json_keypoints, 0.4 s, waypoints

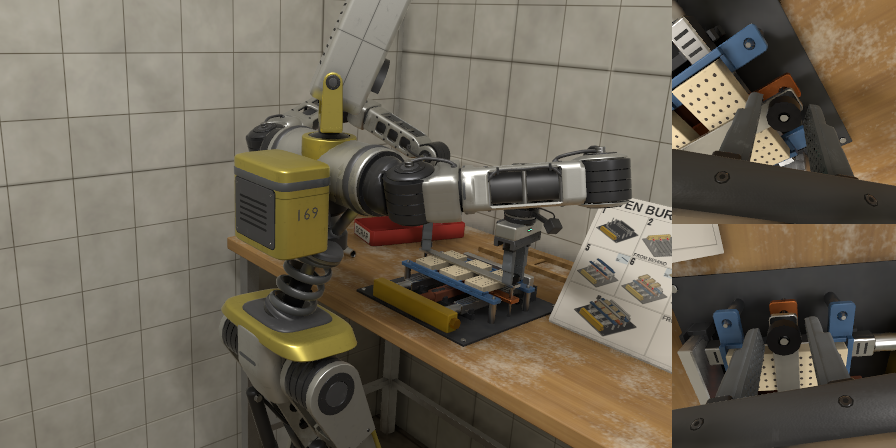R 388 -193 93, 0 0 -100, -99 -15 0, 37. L 388 63 93, 0 0 -100, 70 72 0, 37. Base. Camera -728 -1010 602, 59 75 -29, 79 -61 3
{"right": {"points": [388.2, -193.0, 212.6, 415.8, -188.6, 92.5, 359.7, -197.4, 92.7]}, "left": {"points": [387.7, 63.1, 212.8, 407.6, 83.7, 92.8, 367.9, 43.1, 92.7]}, "base": [0.0, 0.0, 0.000]}

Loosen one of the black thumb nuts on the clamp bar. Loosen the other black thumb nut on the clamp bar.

{"right": {"points": [387.7, -192.8, 212.7, 408.8, -211.8, 92.7, 366.6, -173.9, 92.7]}, "left": {"points": [387.4, 63.1, 212.4, 415.9, 60.7, 92.5, 359.3, 65.8, 92.4]}}
